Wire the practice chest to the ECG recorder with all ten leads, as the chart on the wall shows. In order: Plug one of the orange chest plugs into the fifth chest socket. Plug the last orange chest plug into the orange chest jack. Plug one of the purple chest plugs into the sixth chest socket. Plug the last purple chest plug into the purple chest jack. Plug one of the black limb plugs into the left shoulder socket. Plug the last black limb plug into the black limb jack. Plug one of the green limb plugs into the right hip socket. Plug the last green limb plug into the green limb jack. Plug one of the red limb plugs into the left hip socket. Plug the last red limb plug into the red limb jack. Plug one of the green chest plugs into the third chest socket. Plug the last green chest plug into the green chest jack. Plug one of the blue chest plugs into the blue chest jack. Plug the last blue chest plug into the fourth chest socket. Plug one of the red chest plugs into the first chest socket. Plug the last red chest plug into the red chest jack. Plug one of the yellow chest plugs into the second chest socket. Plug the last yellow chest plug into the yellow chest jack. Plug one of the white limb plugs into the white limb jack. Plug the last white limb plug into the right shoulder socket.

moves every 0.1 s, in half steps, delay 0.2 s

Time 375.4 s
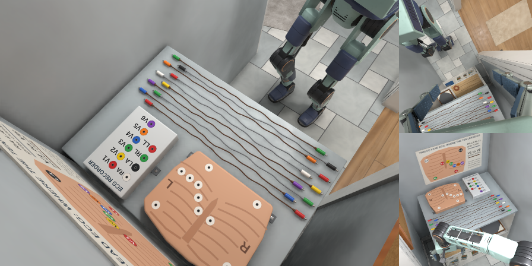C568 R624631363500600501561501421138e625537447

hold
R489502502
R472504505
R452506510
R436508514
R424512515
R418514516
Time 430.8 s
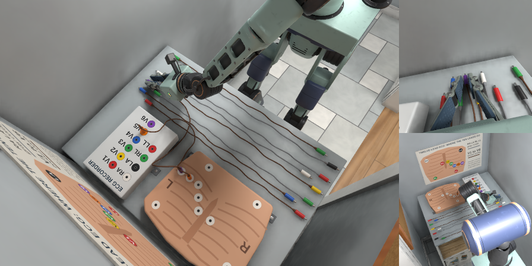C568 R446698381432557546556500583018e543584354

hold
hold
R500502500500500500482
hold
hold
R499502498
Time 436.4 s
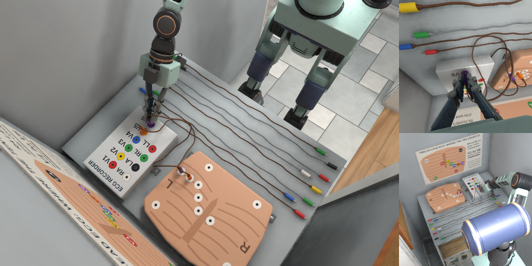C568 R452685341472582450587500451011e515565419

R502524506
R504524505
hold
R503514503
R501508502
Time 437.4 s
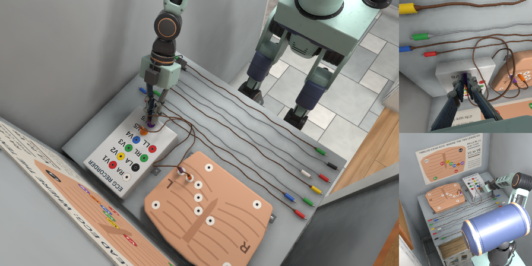C568 R452687341472582450587500451011e514566419

hold
R501496502500500500510
R501496502500500500507
R500498500
hold
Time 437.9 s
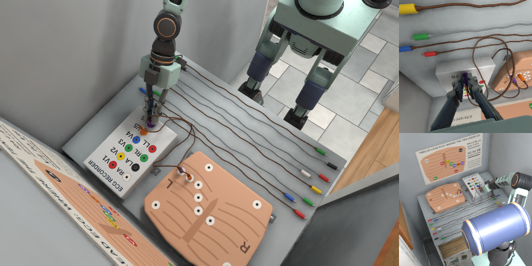C568 R452686341472582450587500451019e515566419

R501494504
R508482512
R513466521
R516450531500500497500
R523438536502504493500
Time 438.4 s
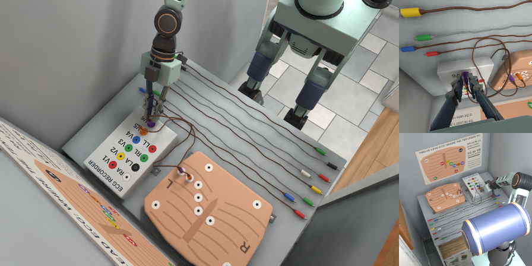C568 R453684343472582450587500451018e516564420

R532430538502510487500e570440490
R547436528504514480500e577442474
R567446514506518474500e578450465
R581462497508520469500
R588478483508522469500
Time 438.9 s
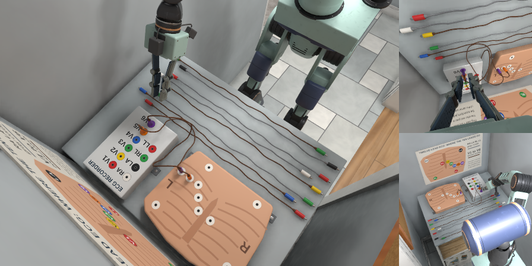C568 R462667352477586454582492444018e532550420

R590492473508522469500
R589500469508522469500
R589500469508522469500
R588500470507520471500
R588500470505522469500
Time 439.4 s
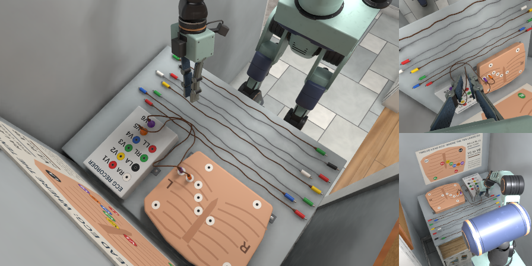C568 R486662346494593464564476427018e547543411

R586502469505522469500
R588502467507520471500
R586500469507520471500
R585500470508522469500
R585500470507522468500
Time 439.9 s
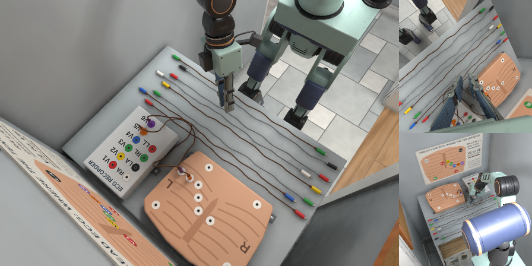C568 R510663338512594469540467414018e552542406

R585502470505520469500
R585502470507520471500
R586502469507522471500
R585502470507522471500
R583502471505522469500
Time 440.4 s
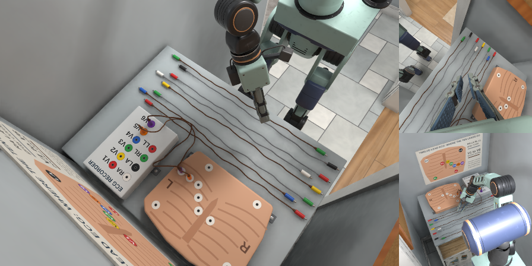C568 R531663330530591471514466407018e553542402

R583502471505522469500
R583506471507520471500
R582514473507520471500
R577528474507522471500
R566548475507524471500
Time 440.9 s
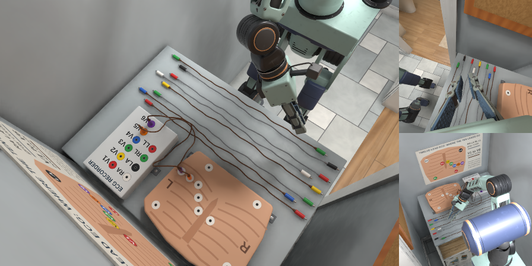C568 R556664321549581468483473405018e552544398

R553566479505522469500
R535580483505522469500e417566458
R519582489505522472500e411578466
R508578494505524472500
R502562496506520476500
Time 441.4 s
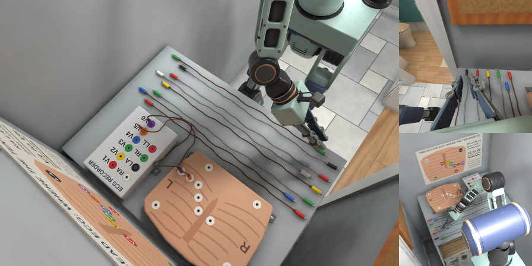C568 R571680315563567461458488410018e539555387

R499546498504514480500
R500528500501510489500
hold
R500502500
R500500500501500502500
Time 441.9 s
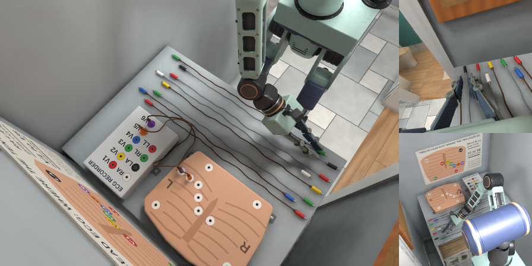C568 R572693314568557454444500417018e522573382

hold
R500500500
R509502492
R526504481
R539508475
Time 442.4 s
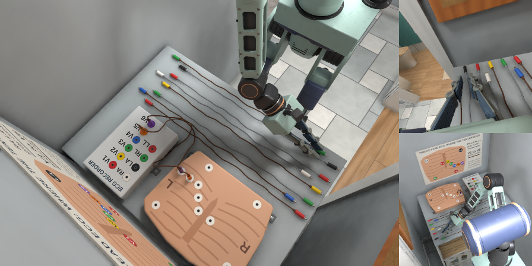C568 R572693314568558454444500417018e522573382

R540512473
R535516476
R525522484500502500500
R518520490
R509518495
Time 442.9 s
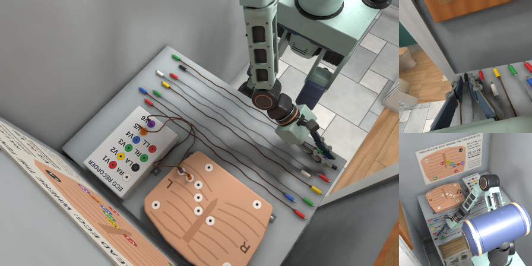C568 R581696308568558455445500417018e523576377

R503512497
hold
hold
R499504498500500500491
R499504498500500500491
R499504498501500502491
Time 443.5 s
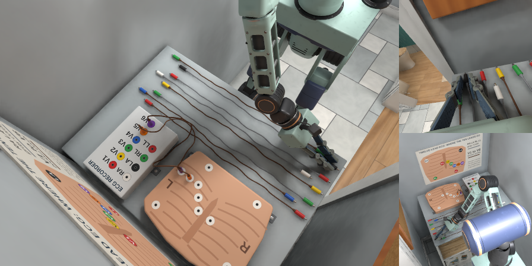C568 R583699307568557454444500417018e522581375

R500502500501500502494
R500502500500500500494
R500502500500500500494
R497494500501500502495
R494480500501498504500
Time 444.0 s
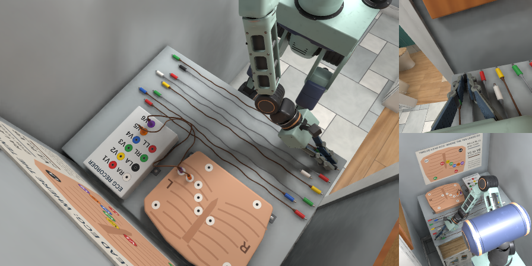C568 R583699306568557454444500417011e522581375

R490460498499496508500
R486442496499492514500
R484428493498486520500
R481416493498482525500
R471408491499482527500
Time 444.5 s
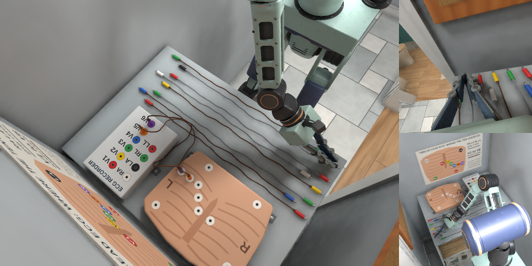C568 R582693306566560455446497416011e528571377

R461404488499482527500
R443408483499482530500
R429422482499482530500
R414440479498482528500
R401464479498482528500
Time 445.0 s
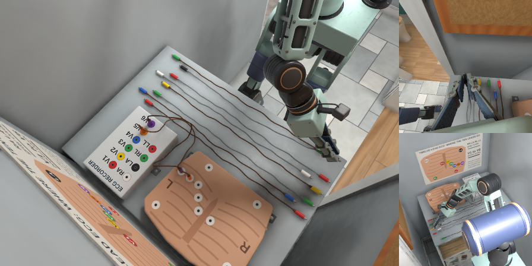C568 R571667303554577465464483408011e551550386

R397484478498482528500
R397496478498482531500
R397500478498482531500
R394500477498482531500
R394500477498484531500
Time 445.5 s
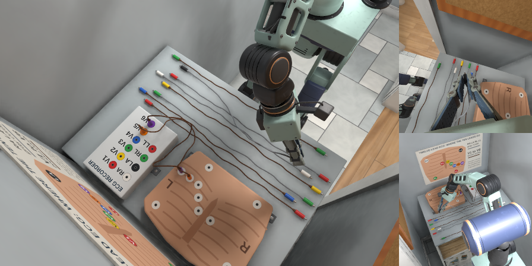C568 R545658298537589472486475404011e552550385

R395500479498484531500
R398500479496482529500
R395500479496482529500
R397500480498484531500
R394500480498484531500
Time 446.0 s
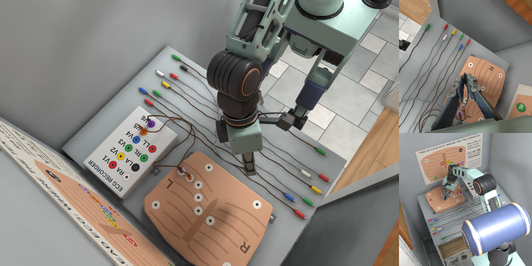C568 R519658293517595475508473404011e547556378

R395502479498484531500
R392502479498482531500
R395502479498482531500
R397506480496484529500
R401524479496482532500
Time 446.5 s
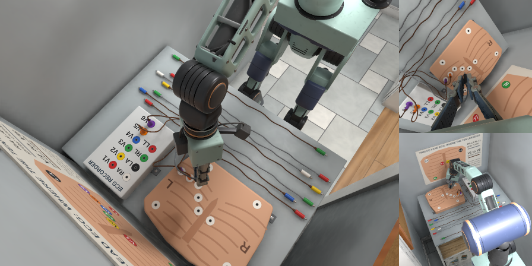C568 R490658287495596474531477408011e541564372

R415552478496482532500
R438570477496482532500
R463576481498484531500
R483570486496484529500
R492558491496484527500
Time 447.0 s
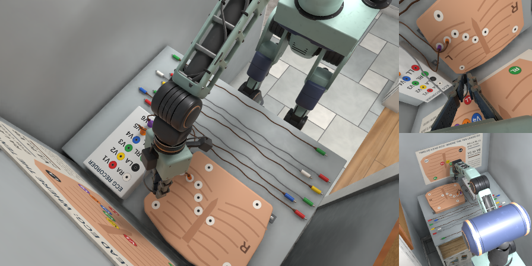C568 R463668281472591469553488416011e535574367

R498544494497488521500
R497530497499492514500
R500520497
hold
R502502499500500500500
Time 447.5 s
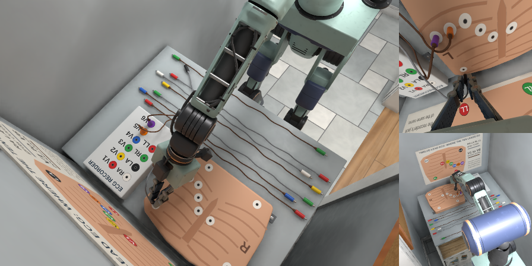C568 R460681278458583463564499424011e538578361

hold
R500500500
R498502501
R498504501
R498508501
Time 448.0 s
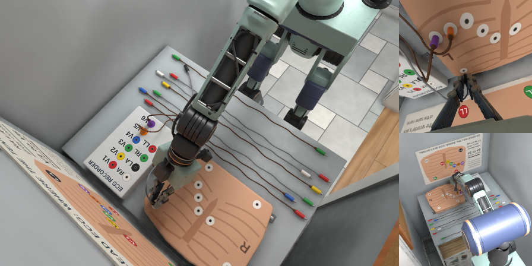C568 R460683278457582463565500424011e538579361

R500512500
R500514500
R501514502
R501516502
R504520502
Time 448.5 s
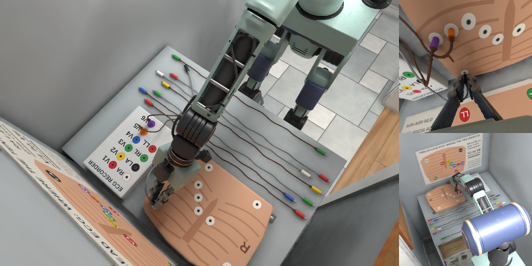C568 R459685278457582463565500424011e538580360

R504524502
R504526502
R503526503
hold
R501520502
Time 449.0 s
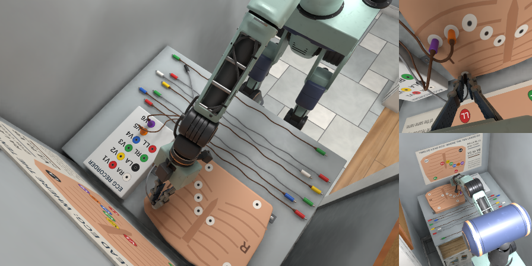C568 R459687279455581461565500424011e538581359

R501510502
R501504502
R500500500
R500498500
hold
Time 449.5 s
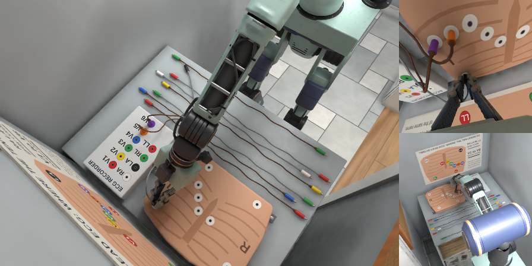C568 R459688278456581462565500424011e538581359

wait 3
R501496502
hold
hold
R501496502500500500510
R501496502500500500507
hold
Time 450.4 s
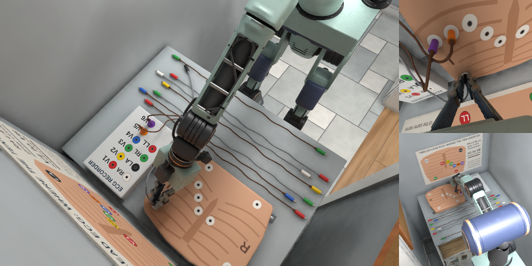C568 R459688278457582463565500424011e537581360

hold
R503494503
R509482508
R519466516
R527450522503498500500
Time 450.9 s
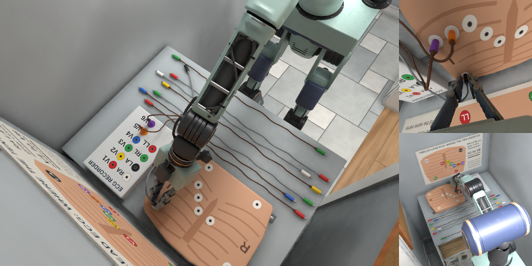C568 R460687279457582463565500424018e538580360

R532438528507496499500
R534434534515492495500
R532436544522486495500
R528444558529482494500
R527456569533480493500
